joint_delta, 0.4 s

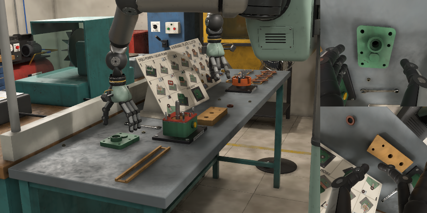R joints 111 74 -118 122 -80 0 8, 405 -381 171, 0 0 -100, -64 77 1, 17, tips 0 -19 145, 23 102 129, 0 16 147, -23 102 130. L joints 95 14 -124 75 -59 12 -33, 600 111 73, 1 0 -100, 99 -11 1, 115, tips 0 67 145, 23 -66 146, 0 -66 146, -23 -66 146. Torso joints 838. Base. Camera -183 1358 511, 43 -87 -25, -90 -43 -4

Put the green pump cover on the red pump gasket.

R499499500498501500499501t500499500i500500500m500501500r500499500 L483491489481517497496501t500500500i500500500m500500500r500500500 B500500500
